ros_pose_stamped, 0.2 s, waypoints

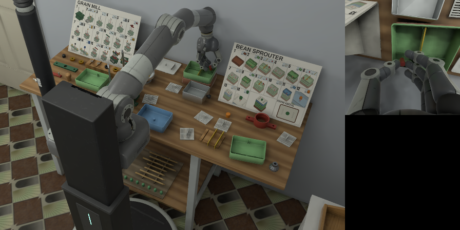R 819 -51 95, 6 -17 -98, -12 98 -17, 12, tips 0 -18 175, 30 14 178, 0 17 178, -30 17 178. Base. Camera -669 -621 1282, 63 33 -70, 48 -87 2
pose: {position: {x: 0.8190, y: -0.0505, z: 0.0950}, orientation: {x: -0.060, y: 0.994, z: -0.085, w: 0.026}}
gripper: {position: 0.0116}
thumb: {thumb_x: 0.0000, thumb_y: -0.0178, thumb_z: 0.1754}
index: {index_x: 0.0303, index_y: 0.0138, index_z: 0.1775}
middle: {middle_x: 0.0000, middle_y: 0.0171, middle_z: 0.1784}
ring: {ring_x: -0.0303, ring_y: 0.0170, ring_z: 0.1776}
base: {forward: 0.0000, left: 0.0000, turn_left: 0.000}

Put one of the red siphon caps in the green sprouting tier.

pose: {position: {x: 0.8191, y: -0.0505, z: 0.0908}, orientation: {x: -0.060, y: 0.994, z: -0.085, w: 0.026}}
gripper: {position: 0.0000}
thumb: {thumb_x: 0.0000, thumb_y: -0.0162, thumb_z: 0.1746}
index: {index_x: 0.0303, index_y: 0.0131, index_z: 0.1771}
middle: {middle_x: 0.0000, middle_y: 0.0142, middle_z: 0.1775}
ring: {ring_x: -0.0303, ring_y: 0.0163, ring_z: 0.1776}
